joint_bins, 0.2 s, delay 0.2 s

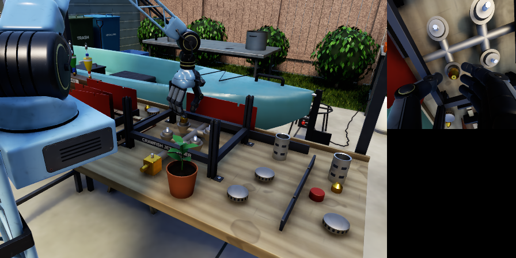R joints -55 55 -55 110 61 50 157, 662 169 126, 1 1 -100, -99 16 0, 40, tips 0 -33 176, 30 30 178, 0 31 178, -30 30 178. Torso joints 669. Base. Camera -96 -614 544, 65 63 -42, 71 -71 3

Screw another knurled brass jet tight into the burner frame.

139 122 126 128 121 130 97 70 128 128 128 128 128 128 128 128 128 128 128 128 128 128 128 128
